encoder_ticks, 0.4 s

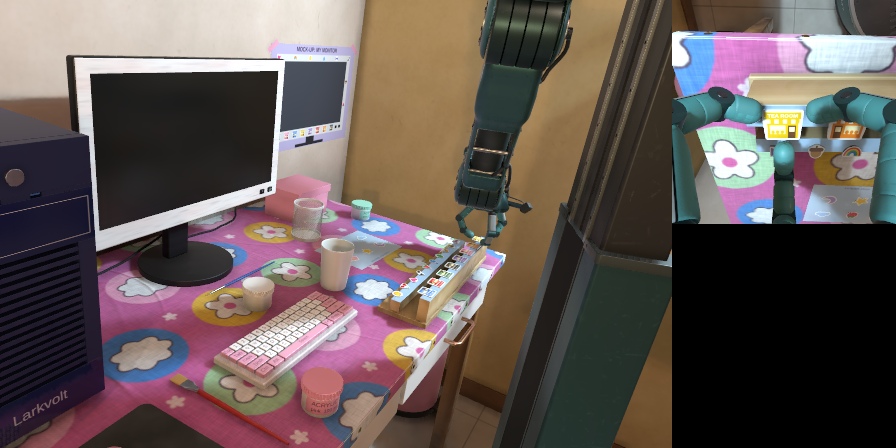R joints 94 29 68 -29 -70 -131, -4 -506 61, 0 0 -100, 76 64 0, 40, tips 0 -28 137, 24 14 136, -24 14 136. Torso joints 688. Base. Camera 188 798 548, 14 -92 -36, -98 -19 11
3116,2380,2827,1715,1251,562,40,0,-28,137,24,14,136,-24,14,136,688,0,0,2048

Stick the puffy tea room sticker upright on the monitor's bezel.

3117,2381,2828,1716,1250,560,40,0,-28,136,24,14,137,-24,14,137,688,0,0,2048
